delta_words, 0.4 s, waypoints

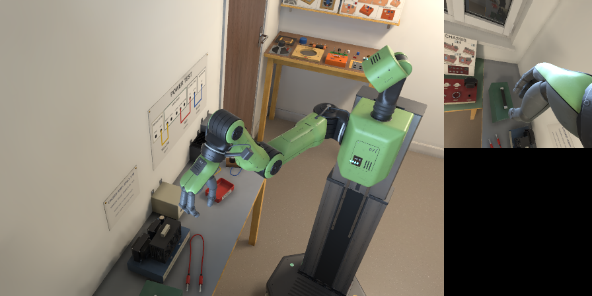R -19 737 675, 11 99 -2, -80 8 -60, 31, tips 15 24 124, 24 70 125, 6 70 125, -10 40 66. Base. Camera 1300, 3 63 78, 100 -4 0

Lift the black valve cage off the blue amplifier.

R left 68 down 126 away 91 tipaway 4 cw 20 tipright 1 open 1t500499500i500500500m500500500r500500500 B500500500
